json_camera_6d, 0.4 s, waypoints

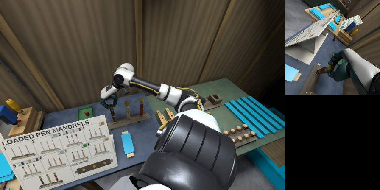R -175 59 711, 1 71 71, -97 18 -17, 16, tips 14 31 125, 25 61 126, 6 63 125, -10 42 56, -22 42 51. Base. Head -58 45. Camera 1552, 0 -71 -71
{"arm": {"position": [-0.175, 0.059, 0.711], "rotation": [0.244, 0.687, -0.685, -0.970, 0.176, -0.168], "gripper": 0.016, "thumb": [0.014, 0.031, 0.125], "index": [0.025, 0.061, 0.126], "middle": [0.006, 0.063, 0.125], "ring": [-0.010, 0.042, 0.056], "little": [-0.022, 0.042, 0.051]}, "base": [0.000, 0.000, 0.000], "head": [-1.009, 0.782]}

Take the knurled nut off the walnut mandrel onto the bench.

{"arm": {"position": [-0.177, 0.056, 0.709], "rotation": [0.791, 0.430, -0.435, -0.612, 0.558, -0.561], "gripper": 0.002, "thumb": [0.017, 0.047, 0.120], "index": [0.023, 0.053, 0.123], "middle": [0.006, 0.056, 0.123], "ring": [-0.011, 0.043, 0.056], "little": [-0.022, 0.042, 0.051]}, "base": [0.000, 0.000, 0.000], "head": [-1.009, 0.782]}
